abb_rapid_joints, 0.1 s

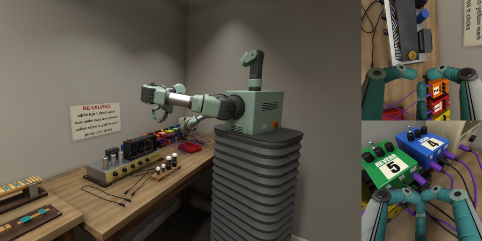R joints 84 1 -120 55 58 -74 -108, 765 -91 71, 78 -32 -54, -59 -67 -46, 1, tips 0 -8 128, 9 2 134, -8 2 134. L joints 103 47 -93 119 124 -141 -9, 510 316 262, 37 45 -82, 52 63 58, 19, tips 0 18 132, 16 -9 132, -15 -9 132. Torso joints 419. Base. Camera -562 928 482, 79 -59 -17, -60 -80 1
T_ROB_R: MoveAbsJ [83.6,1.0,-120.1,55.2,57.7,-74.4,-108.1], vmax, fine, tool0;
T_ROB_R: g_MoveTo 1.2;
T_ROB_R: Set_thumb [0.0,-8.0,128.4];
T_ROB_R: Set_index [9.1,2.0,133.7];
T_ROB_R: Set_middle [-8.2,2.3,133.8];
T_ROB_L: MoveAbsJ [103.4,47.1,-93.2,119.3,124.3,-140.6,-8.9], vmax, fine, tool0;
T_ROB_L: g_MoveTo 19.3;
T_ROB_L: Set_thumb [0.0,17.7,132.4];
T_ROB_L: Set_index [15.6,-8.7,132.4];
T_ROB_L: Set_middle [-15.0,-8.8,132.2];
Set_torso [419.0];
Set_base [0.0,0.0,0.0];

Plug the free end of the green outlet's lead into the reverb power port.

T_ROB_R: MoveAbsJ [83.3,0.7,-120.1,54.2,57.4,-74.2,-108.0], vmax, fine, tool0;
T_ROB_R: g_MoveTo 1.1;
T_ROB_R: Set_thumb [0.0,-3.0,125.6];
T_ROB_R: Set_index [-10.0,-6.0,117.5];
T_ROB_R: Set_middle [10.6,-5.9,117.9];
T_ROB_L: g_MoveTo 19.7;
T_ROB_L: Set_thumb [0.0,17.8,132.4];
T_ROB_L: Set_index [15.8,-8.9,132.6];
T_ROB_L: Set_middle [-15.2,-9.0,132.4];
Set_base [0.1,0.0,0.0];
